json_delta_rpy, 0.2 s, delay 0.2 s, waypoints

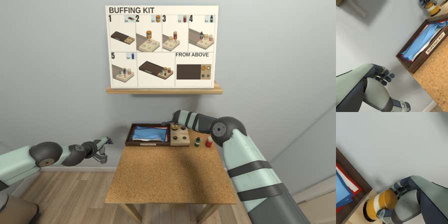R 711 -44 92, 20 -1 -98, 98 -1 20, 40, tips 13 11 104, 18 64 105, 3 65 105, -10 59 103. L 476 311 123, 18 -1 -98, -98 1 -18, 60, tips 13 -3 105, 18 -75 106, 3 -75 106, -11 -75 102. Base. Head 0 38. Camera 141 2 633, 79 0 -62, 0 -100 0

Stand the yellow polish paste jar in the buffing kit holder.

{"right": {"position": {"x": 0.6, "y": 0.0, "z": -6.7}, "rotation": {"roll": 0.3, "pitch": 0.2, "yaw": 0.2}, "grip": 0.32, "thumb": {"thumb_x": 1.0, "thumb_y": 18.9, "thumb_z": -3.4}, "index": {"index_x": -0.6, "index_y": -12.5, "index_z": -2.2}, "middle": {"middle_x": 0.5, "middle_y": -7.4, "middle_z": -1.5}, "ring": {"ring_x": 0.0, "ring_y": -0.4, "ring_z": -0.1}}, "left": {"position": {"x": 0.0, "y": 0.2, "z": -0.1}, "thumb": {"thumb_x": 0.1, "thumb_y": -0.7, "thumb_z": 0.0}, "index": {"index_x": 0.0, "index_y": 0.1, "index_z": 0.0}, "middle": {"middle_x": 0.1, "middle_y": 0.5, "middle_z": 0.0}, "ring": {"ring_x": 0.0, "ring_y": 0.5, "ring_z": 0.0}}, "base": {"forward": 0.8, "left": 0.1, "turn_left": -0.1}, "head": {"pan": -0.2, "tilt": 0.1}}
